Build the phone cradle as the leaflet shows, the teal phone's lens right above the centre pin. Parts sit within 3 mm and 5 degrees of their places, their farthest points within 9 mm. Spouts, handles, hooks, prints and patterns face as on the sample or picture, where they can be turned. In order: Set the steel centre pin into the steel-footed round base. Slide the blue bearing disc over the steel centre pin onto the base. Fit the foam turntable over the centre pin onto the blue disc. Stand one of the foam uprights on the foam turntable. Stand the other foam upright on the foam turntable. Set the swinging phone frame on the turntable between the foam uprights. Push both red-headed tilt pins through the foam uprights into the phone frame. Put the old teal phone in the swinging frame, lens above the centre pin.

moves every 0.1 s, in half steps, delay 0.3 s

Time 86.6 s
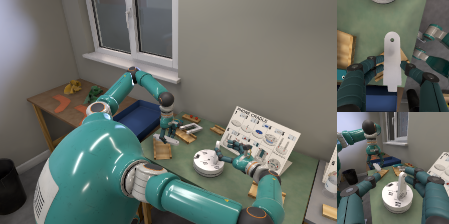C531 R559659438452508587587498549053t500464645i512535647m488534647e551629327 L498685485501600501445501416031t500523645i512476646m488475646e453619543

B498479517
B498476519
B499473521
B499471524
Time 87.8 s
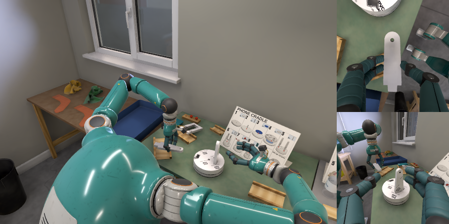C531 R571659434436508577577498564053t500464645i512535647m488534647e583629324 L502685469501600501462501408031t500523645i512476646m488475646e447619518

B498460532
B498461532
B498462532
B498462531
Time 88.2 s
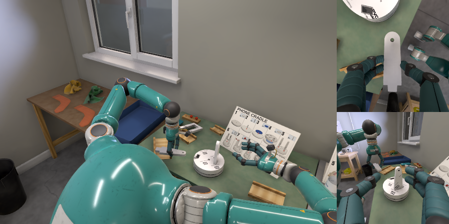C531 R577659432429508570570498571053t500464645i512535647m488534647e599629324 L505685461501600501471501404031t500523645i512476646m488475646e445619504

B498463529
B498465528
B498467527
B498469526
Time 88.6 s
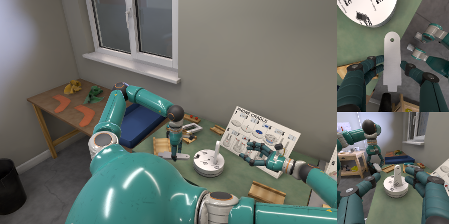C531 R583659432423508563563498577053t500464645i512535647m488534647e615629326 L509685453500600501480501402031t500523645i512476646m488475646e445619491

L500500500 B498471524
B498474521
B498476519
B498479517
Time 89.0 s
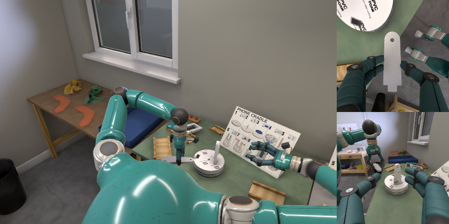C531 R588659431418508557557498582053t500464645i512535647m488534647e629629329 L513685447500600501488501401031t500523645i512476646m488475646e446619479

B499482515
B499485512
B499488510
B499492507
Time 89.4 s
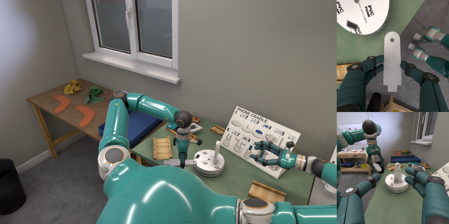C531 R592659431415507552552498586053t500464645i512535647m488534647e639629332 L516685442500600501494501400031t500523645i512476646m488475646e447619470

B500495504
hold
hold
hold
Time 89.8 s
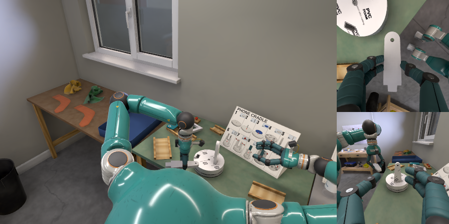C531 R594659431413507549549498587053t500464645i512535647m488534647e644629333 L517685440500600501497501400031t500523645i512476646m488475646e448619466

hold
hold
L505486509497504487500
L510472521492508470500
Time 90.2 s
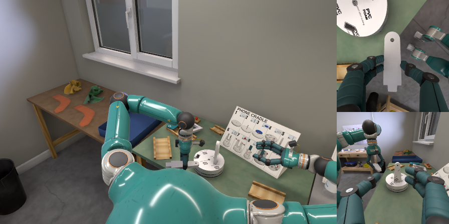C531 R594659432413508549549498587053t500464645i512535647m488534647e644629333 L517685440500600501497501400031t500523645i512476646m488475646e448619466

L510462531491510455500
L514458538487512445500
L518460542485516436500
L522464547484516432500e400522457
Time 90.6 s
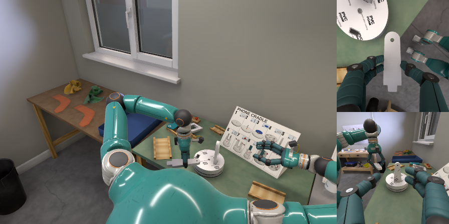C531 R594659432413507549549498587053t500464645i512535647m488534647e644629333 L519682442510599499494499400031t500523645i512476646m488475646e441620465

L521470548485516431500
L522476550485516431500
L523486549487516432500
L523494549488516434500
